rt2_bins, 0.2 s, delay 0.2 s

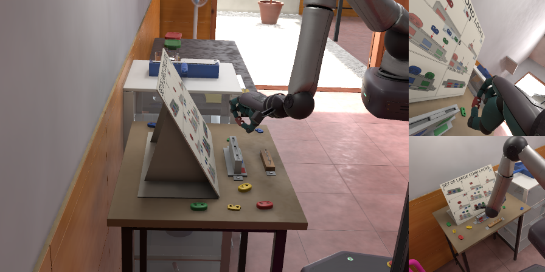R 496 127 862, 35 -44 -83, 69 -48 54, 14, tips 18 26 107, 18 65 108, 6 44 65, -10 42 57, -22 41 52. Base. Camera 359 1542 1373, 15 -92 -37, -98 -18 4

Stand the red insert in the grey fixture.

0 126 138 130 116 135 153 229 128 128 128 128 128 128 128 128 128 128 128 128 128 128 128 128 128 128
